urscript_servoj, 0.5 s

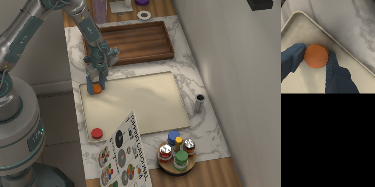R joints -45 38 123 -2 19 86, 349 310 17, 0 -1 -100, 64 77 0, 45. Torso joints 246. Base. Camera 806 -996 1589, -13 63 -76, 97 23 3
servoj([-0.7772, 0.6637, 2.1416, -0.0270, 0.3350, 1.4949])
rq_move(126)
set_torso([0.246])
set_base([0.000, 0.000, 0.0000])

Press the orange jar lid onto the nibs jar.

servoj([-0.7159, 0.5112, 2.1156, -0.0172, 0.5120, 1.3557])
rq_move(154)
